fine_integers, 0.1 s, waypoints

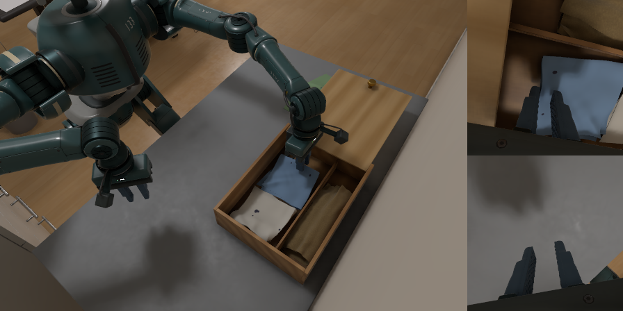R 407 -239 117, 0 1 -100, -67 -75 0, 26. L 652 109 44, 9 -2 -100, 0 -100 3, 16. Base. Camera 833 -355 739, -40 43 -80, 79 62 -6
40749,-23901,11677,-29301,11192,57,2608,65199,10862,4358,31136,92,1348,1592,0,0,0

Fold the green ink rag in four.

40747,-23871,11640,-29322,11164,46,2608,65173,10555,7215,31007,113,1269,1592,19,9,2
